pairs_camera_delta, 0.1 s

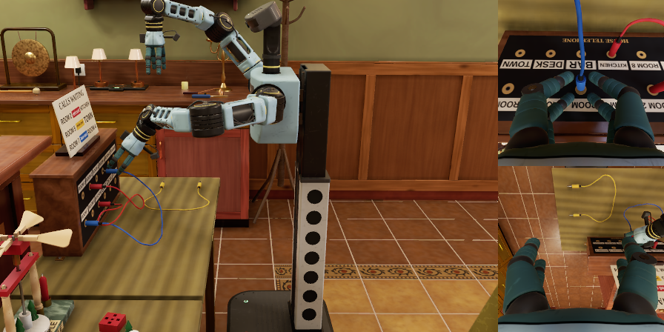R -339 -357 1893, -1 95 32, 2 32 -95, 112, tips 19 -66 131, 19 66 131, -19 66 131, -19 -66 131. L -447 2 1743, -63 73 24, 1 32 -95, 20, tips 19 18 130, 19 -18 131, -19 -18 131, -19 18 131. Base. Camera 749, 1 -95 -32

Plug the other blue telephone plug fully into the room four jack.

R: position x=+0 y=+0 z=+0 | L: position x=+0 y=+0 z=+0 grip=-7 thumb thumb_x=+0 thumb_y=-3 thumb_z=+0 index index_x=+0 index_y=+4 index_z=+0 middle middle_x=+0 middle_y=+4 middle_z=+0 ring ring_x=+0 ring_y=-5 ring_z=+0 | base forward=+0 left=+0 turn_left=+0.0
